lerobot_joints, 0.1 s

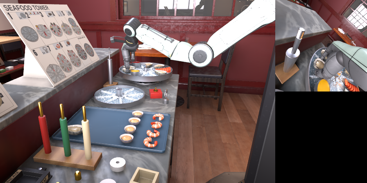R joints 54 41 73 -31 -91 51, 413 -629 86, -1 -1 -100, -38 -93 1, 27, tips 20 24 148, 20 87 150, 8 53 78, -13 50 69. Torso joints 603. Base. Camera 959 430 404, -47 -81 -36, -86 50 0
{"j1.pos": 54.3, "j2.pos": 40.6, "j3.pos": 72.9, "j4.pos": -31.3, "j5.pos": -90.8, "j6.pos": 50.9, "grip.pos": 23, "thumb_x.pos": 19.8, "thumb_y.pos": 24.1, "thumb_z.pos": 148.5, "index_x.pos": 19.7, "index_y.pos": 86.9, "index_z.pos": 149.8, "middle_x.pos": 8.4, "middle_y.pos": 52.6, "middle_z.pos": 78.3, "ring_x.pos": -13.3, "ring_y.pos": 50.5, "ring_z.pos": 69.3, "t1.pos": 602.7, "forward.pos": 0.0, "left.pos": 0.0, "turn_left.pos": 0.0}

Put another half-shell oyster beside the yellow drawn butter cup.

{"j1.pos": 54.2, "j2.pos": 40.4, "j3.pos": 72.6, "j4.pos": -31.4, "j5.pos": -90.5, "j6.pos": 51.2, "grip.pos": 10, "thumb_x.pos": 19.8, "thumb_y.pos": 27.6, "thumb_z.pos": 147.9, "index_x.pos": 19.8, "index_y.pos": 84.4, "index_z.pos": 149.3, "middle_x.pos": 8.4, "middle_y.pos": 53.1, "middle_z.pos": 78.3, "ring_x.pos": -13.3, "ring_y.pos": 50.1, "ring_z.pos": 70.1, "t1.pos": 602.7, "forward.pos": 0.0, "left.pos": 0.0, "turn_left.pos": 0.0}
